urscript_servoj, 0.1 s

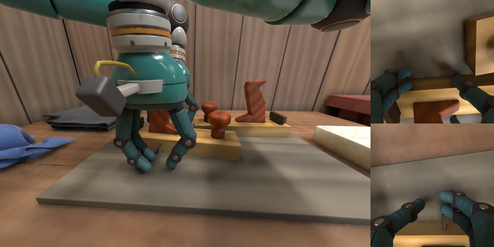R joints 109 34 -75 120 81 -93 32, 364 15 34, 10 -3 -99, 24 97 -1, 21, tips 0 -19 145, 12 18 147, -12 19 147. L joints 113 33 -78 78 -80 93 -45, 497 -2 42, -19 5 -98, -40 -91 3, 60, tips 0 39 146, 12 -38 147, -12 -38 146. Torso joints 390. Base. Head -5 20. Camera 189 -9 156, 94 -9 -34, -10 -100 0
servoj([1.8963, 0.6019, -1.3169, 2.0870, 1.4181, -1.6194, 0.5635]) # right
rq_move(213) # right
set_thumb([0.000, -0.019, 0.145]) # right
set_index([0.012, 0.018, 0.147]) # right
set_middle([-0.012, 0.019, 0.147]) # right
servoj([1.9655, 0.5700, -1.3632, 1.3571, -1.3945, 1.6204, -0.7808]) # left
rq_move(133) # left
set_thumb([0.000, 0.039, 0.146]) # left
set_index([0.012, -0.038, 0.147]) # left
set_middle([-0.012, -0.038, 0.146]) # left
set_torso([0.390])
set_base([0.000, 0.000, 0.0000])
set_head([-0.0952, 0.3466])

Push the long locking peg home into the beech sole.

servoj([1.9023, 0.6069, -1.3195, 2.0551, 1.4211, -1.6303, 0.5361]) # right
set_thumb([0.000, -0.019, 0.146]) # right
set_index([0.012, 0.019, 0.147]) # right
set_middle([-0.012, 0.018, 0.147]) # right
servoj([1.9627, 0.5684, -1.3666, 1.3676, -1.3860, 1.6283, -0.7766]) # left
rq_move(135) # left
set_thumb([0.000, 0.040, 0.146]) # left
set_middle([-0.012, -0.034, 0.146]) # left
set_base([0.000, 0.000, -0.0001])
